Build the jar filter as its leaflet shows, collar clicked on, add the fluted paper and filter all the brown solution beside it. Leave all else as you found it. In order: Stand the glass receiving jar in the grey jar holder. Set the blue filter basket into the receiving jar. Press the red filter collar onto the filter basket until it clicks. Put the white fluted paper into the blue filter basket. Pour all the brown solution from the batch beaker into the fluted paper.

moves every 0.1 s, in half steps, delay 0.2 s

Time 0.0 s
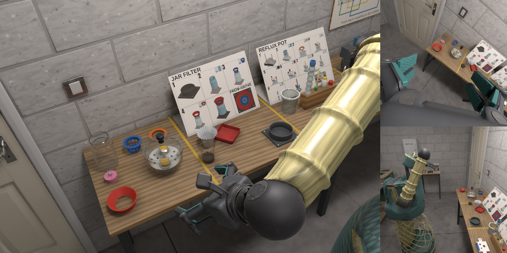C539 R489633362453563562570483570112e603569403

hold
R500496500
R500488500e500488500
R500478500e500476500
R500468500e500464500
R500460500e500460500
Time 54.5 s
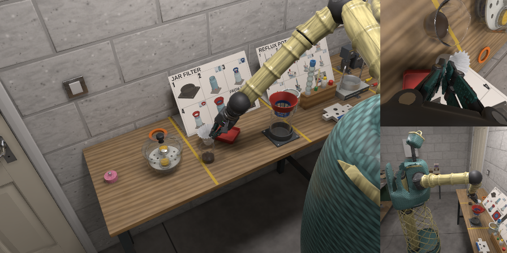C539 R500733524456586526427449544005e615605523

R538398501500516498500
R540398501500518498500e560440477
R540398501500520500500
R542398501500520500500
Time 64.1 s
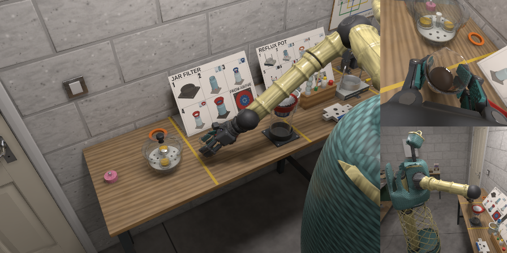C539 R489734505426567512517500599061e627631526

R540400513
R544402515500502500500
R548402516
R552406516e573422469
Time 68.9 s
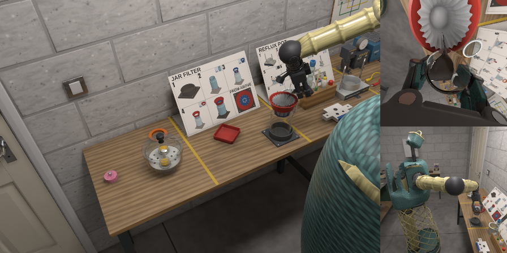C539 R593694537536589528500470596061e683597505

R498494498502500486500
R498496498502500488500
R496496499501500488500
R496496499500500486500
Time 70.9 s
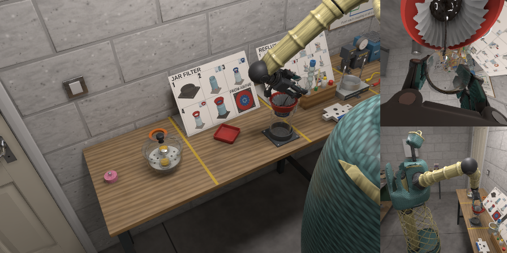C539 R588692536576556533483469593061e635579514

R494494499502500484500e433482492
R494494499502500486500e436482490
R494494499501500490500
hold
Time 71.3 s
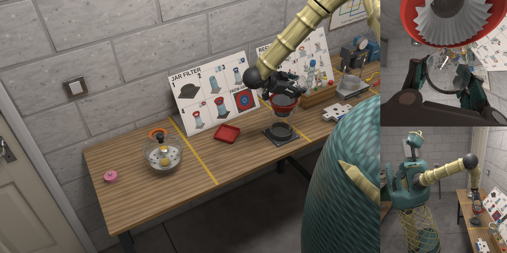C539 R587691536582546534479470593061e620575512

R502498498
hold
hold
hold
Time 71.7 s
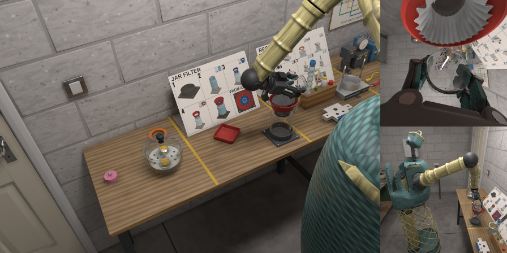C539 R586691536584543534478471593061e615573512

R500500498500500502500
R504500500499500510500e513484492
R510502501498500520500
R514502500498500531500
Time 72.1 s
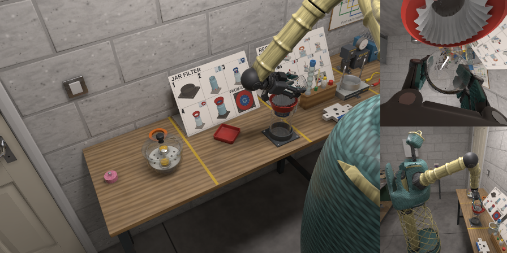C539 R586691536583545534478470593061e615573512

R518504500496500537500
R518504502495500539500
R516504500495500539500
R512504501495500539500
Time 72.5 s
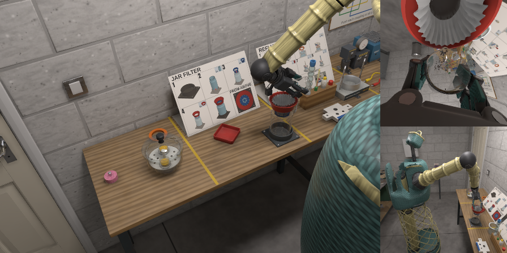C539 R589691536573560533484468593061e630570510

R508504499495500539500
R508504499495500539500
R508506499495500539500
R508506499495500539500
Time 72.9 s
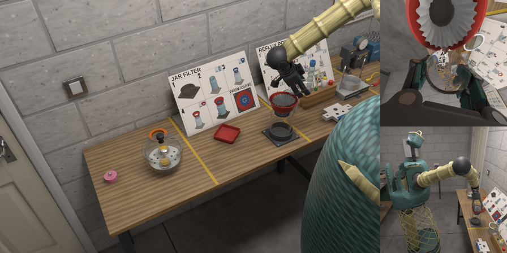C539 R592693537549582530495469595061e657574507

R506506499497500539500
R502508500497500539500
R500506498497500539500
R496494499496500537500
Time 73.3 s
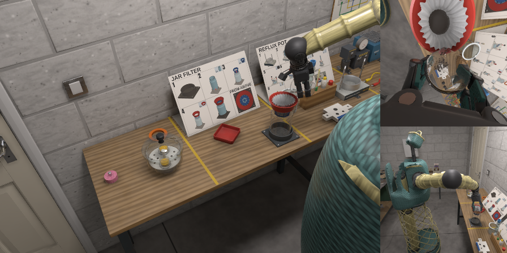C539 R594694537523594527504472596061e683587501

R489482495496500535500
R475468491496500535500e567634468
R460454487494500537500e547636472
R445460483494500537500e530596482
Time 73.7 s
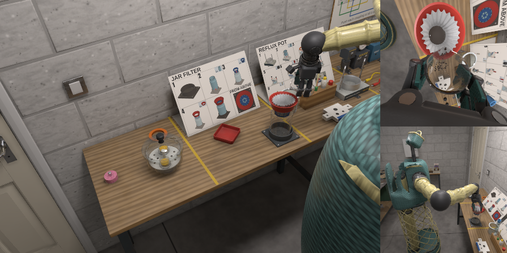C539 R592693536497597524511477597061e706611492

R433478478495498539500e509554491
R427490477497498539500e501522496
R422496475497500539500e504508500
R422498473495500539500
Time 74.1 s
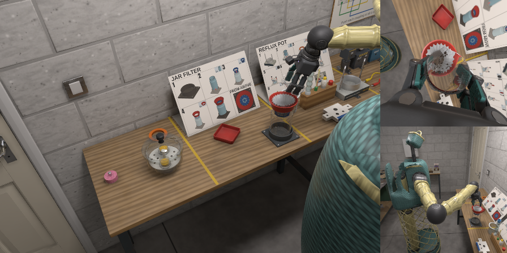C539 R582686533473594520515483597061e712631488

R422498473495498541500
R416498472495498541500e486486514
R408498469495500539500e467466526
R387498464494500537500e441422546
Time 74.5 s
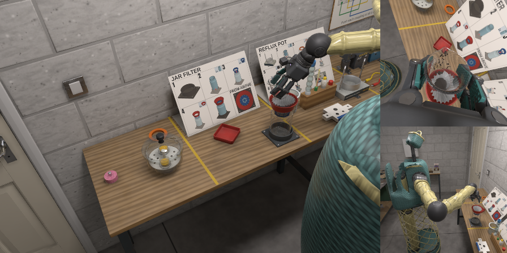C539 R565686528448584517518491598061e712627489

R370498456494498535500
R363500452495496525500
R378502455497496510500
R388502455499498504500
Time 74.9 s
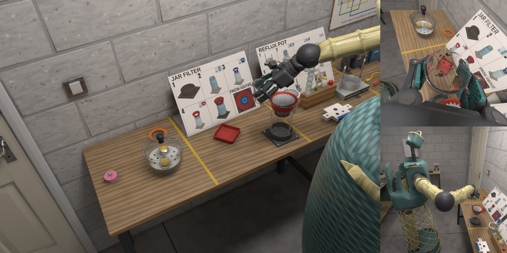C539 R543685522429569515520499598061e701614496

R390500457
R397520464500498502500e377484551
R408550469e379494547
R424578471e388510542
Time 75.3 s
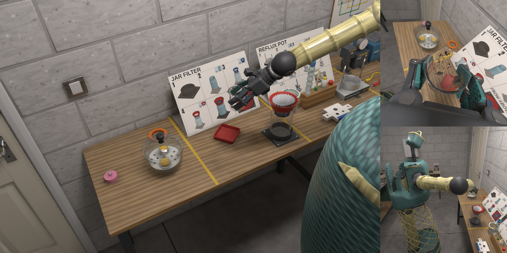C539 R519685514427567514519500598061e675600509

R439594475500498500500e396528537
R449602476e401540532
R451606478e407558530
R449606480498498500500
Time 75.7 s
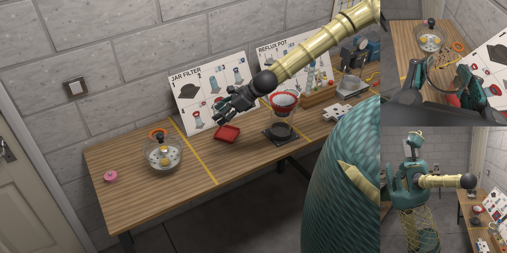C539 R504702510427567514518499598061e651601518

R449606478
R453608478
R459608479
R472600485
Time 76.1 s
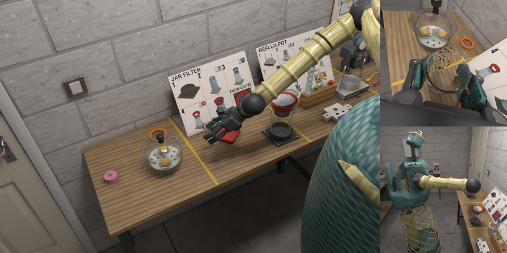C539 R494723507427567513517500599061e634615524

R487584490
R495562491
R499544490
R499526494
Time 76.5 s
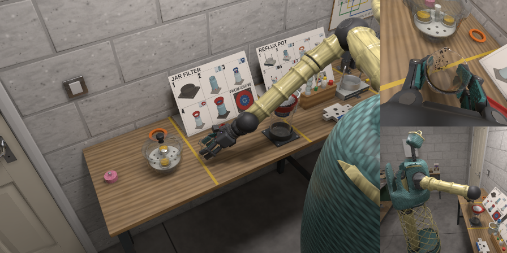C539 R489742505427567513517500598061e626634526

R500512496
R500504496
hold
hold
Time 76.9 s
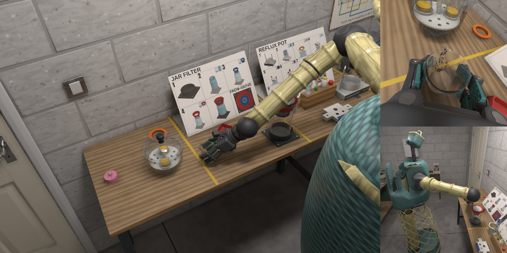C539 R489747505427567513517500599061e626639525

R498502498500500500529
hold
R500500498
hold
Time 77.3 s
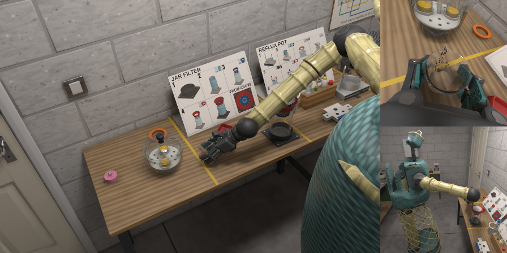C539 R489747505427567513517500599072e626639525

hold
hold
hold
hold
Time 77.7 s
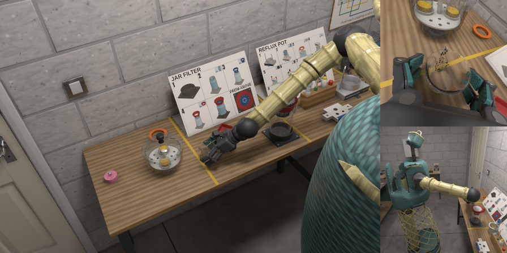C539 R489747505427567513517500599092e626640525

hold
hold
hold
hold
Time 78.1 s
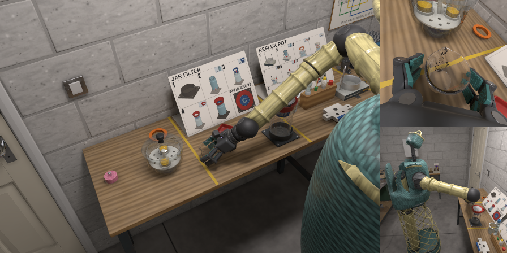C539 R489747505427567513517500599092e626640525

hold
hold
hold
hold
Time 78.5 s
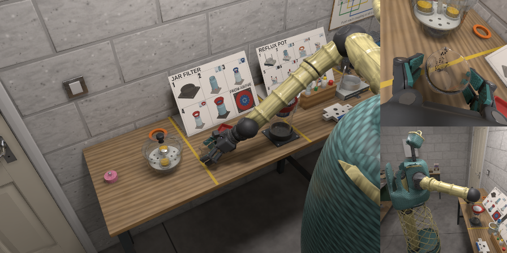C539 R489747505427567513517500599092e626640525

hold
hold
hold
hold
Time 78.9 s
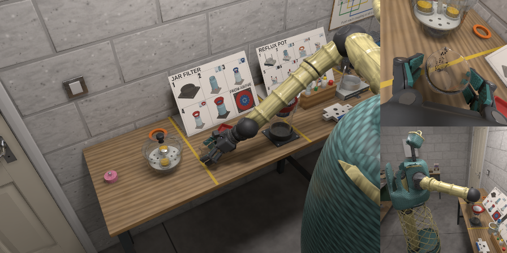C539 R489747505427567513517500599092e626640525

hold
hold
hold
hold
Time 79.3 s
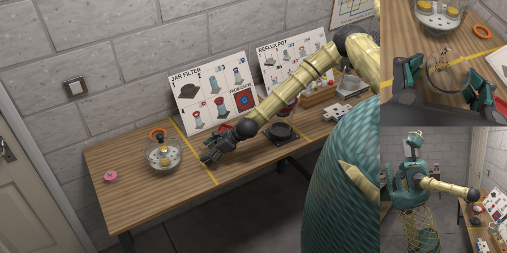C539 R489747505427567513517500599092e626640525

hold
hold
hold
hold
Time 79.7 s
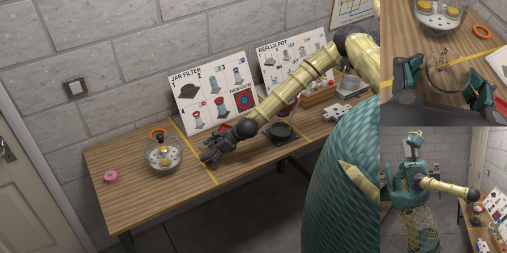C539 R489747505427567513517500599092e626640525

hold
hold
hold
hold
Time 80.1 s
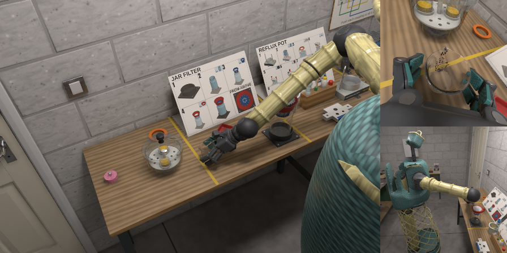C539 R489747505427567513517500599092e626640525

hold
hold
hold
hold
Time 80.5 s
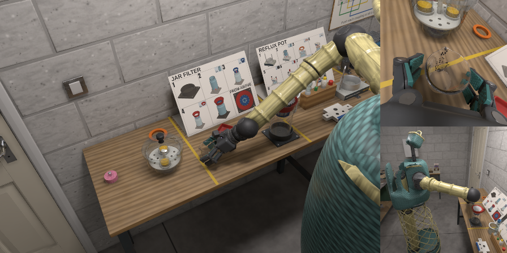C539 R489747505427567513517500599092e626640525

hold
R502496498
R520480496
R541460493500500500505
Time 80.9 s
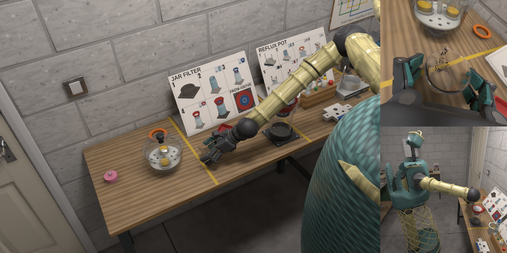C539 R489747505427567513517500599092e626640525

R559438487500502498500
R564424480500506496509
R551410472497514494500
R534404462495524491505
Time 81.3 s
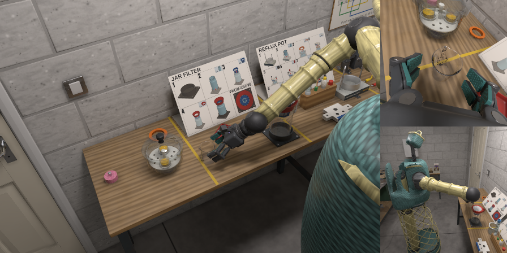C539 R499737502427567514518500598100e634633525

R521402455494528487500
R517404456494528487503
R513418462497524488500
R513438472497520490500
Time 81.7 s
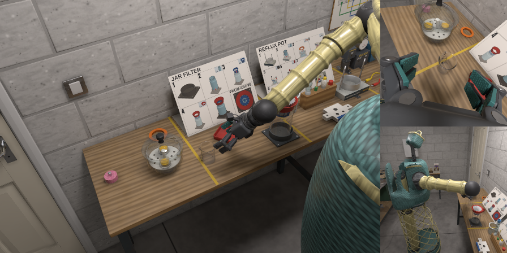C539 R506719495433571521532502595108e640618524

R506462483497512494500
R501482492500506496500
hold
hold
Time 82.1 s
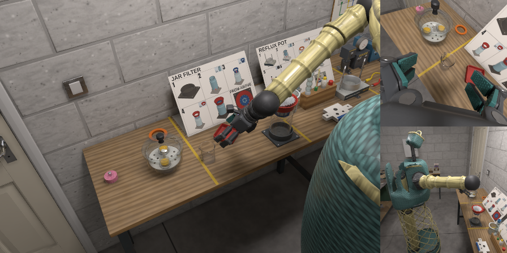C539 R509706489441576528546502589111e638608522

hold
hold
hold
hold
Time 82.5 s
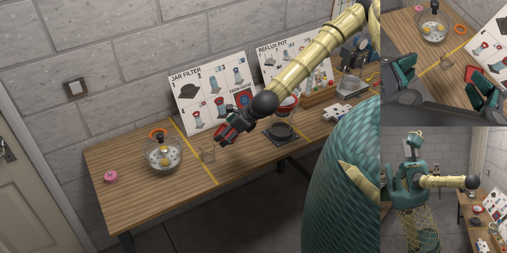C539 R509705489442576529547501588111e637607522

R500498498
hold
hold
hold
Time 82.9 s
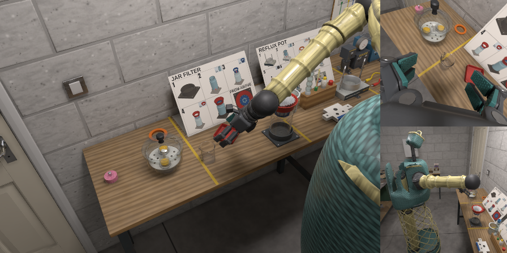C539 R509705489442576529547501589111e637607522

hold
hold
hold
hold
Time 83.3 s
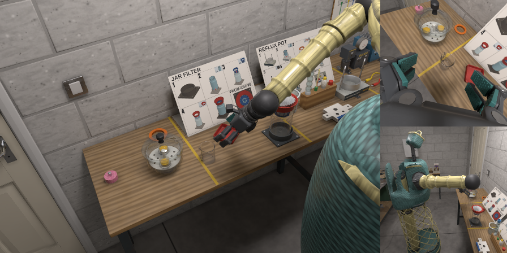C539 R509705489442576529547501589111e637607522

hold
hold
hold
hold
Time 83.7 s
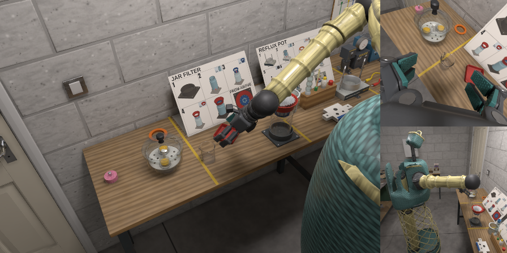C539 R509705489442576529547501589111e637607522

hold
hold
hold
hold
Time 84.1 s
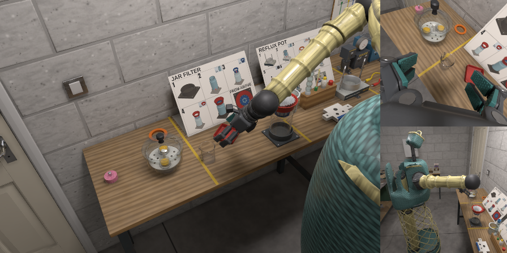C539 R509705489442576529547501589111e637607522

hold
hold
hold
hold
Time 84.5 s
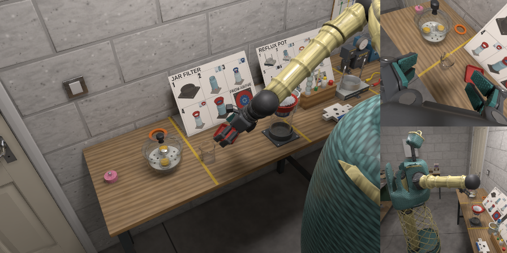C539 R509705489442576529547501589111e637607522

hold
hold
hold
hold
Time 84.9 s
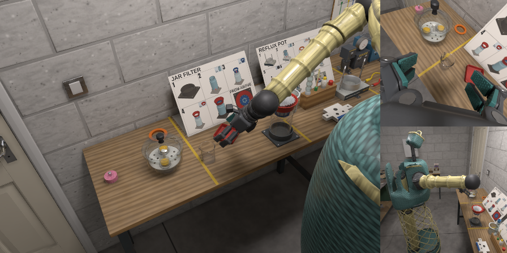C539 R509705489442576529547501589111e637607522

hold
hold
hold
hold
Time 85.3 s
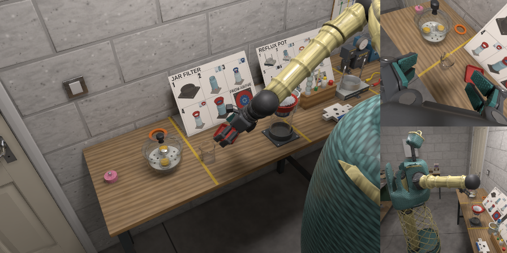C539 R509705489442576529547501589111e637607522

hold
hold
hold
hold
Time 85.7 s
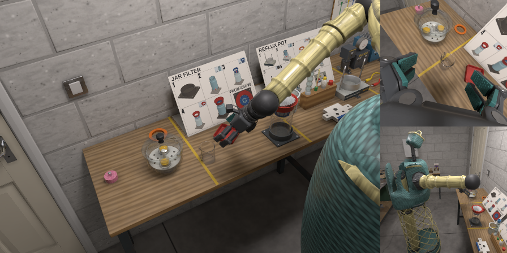C539 R509705489442576529547501589111e637607522

hold
hold
hold
hold
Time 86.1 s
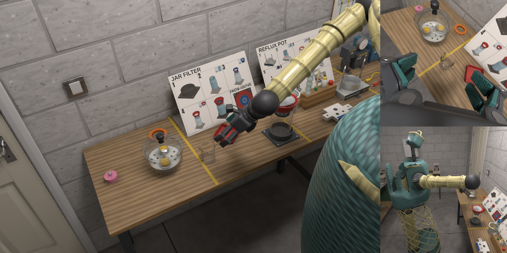C539 R509705489442576529547501589111e637607522

hold
hold
hold
hold
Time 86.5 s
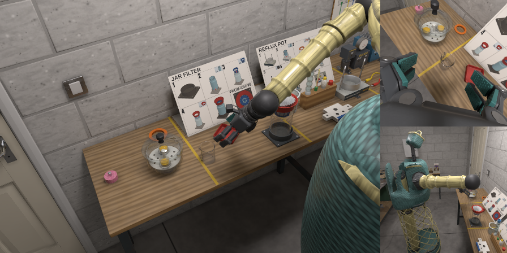C539 R509705489442576529547501589111e637607522

hold
hold
hold
hold
